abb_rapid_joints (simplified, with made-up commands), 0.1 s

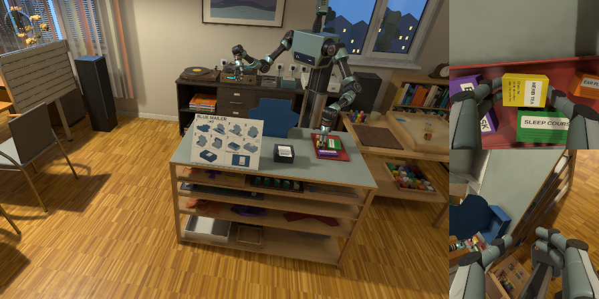R joints 38 12 88 44 -111 107, 602 -197 1096, 17 49 -85, 0 -87 -50, 38, tips 0 -28 145, 12 27 146, -12 27 147. L joints -1 46 75 48 -79 33, 393 549 829, 0 0 -100, -72 -70 0, 64, tips 0 42 145, 12 -39 147, -12 -39 147. Torso joints 821. Base. Camera 1778 1536 1754, -44 -72 -54, -86 50 3
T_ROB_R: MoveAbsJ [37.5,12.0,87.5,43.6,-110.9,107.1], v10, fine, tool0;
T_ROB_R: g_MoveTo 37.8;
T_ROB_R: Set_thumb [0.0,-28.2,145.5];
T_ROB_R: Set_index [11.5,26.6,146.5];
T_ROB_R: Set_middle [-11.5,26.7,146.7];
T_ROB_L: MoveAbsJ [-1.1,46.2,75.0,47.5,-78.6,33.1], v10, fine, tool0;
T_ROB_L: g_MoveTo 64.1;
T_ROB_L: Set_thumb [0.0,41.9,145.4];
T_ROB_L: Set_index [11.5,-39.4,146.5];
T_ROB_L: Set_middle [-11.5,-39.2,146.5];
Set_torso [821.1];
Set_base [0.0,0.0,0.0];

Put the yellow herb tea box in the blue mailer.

T_ROB_R: g_MoveTo 37.6;
T_ROB_R: Set_thumb [0.0,-28.3,145.4];
T_ROB_R: Set_index [11.5,25.9,146.3];
T_ROB_R: Set_middle [-11.5,26.9,146.7];
T_ROB_L: MoveAbsJ [-2.8,48.6,78.9,49.7,-80.0,35.7], v200, fine, tool0;
T_ROB_L: g_MoveTo 49.1;
T_ROB_L: Set_thumb [0.0,32.3,144.6];
T_ROB_L: Set_index [11.5,-31.0,145.6];
T_ROB_L: Set_middle [-11.5,-31.1,145.5];
Set_base [0.1,-0.2,0.0];
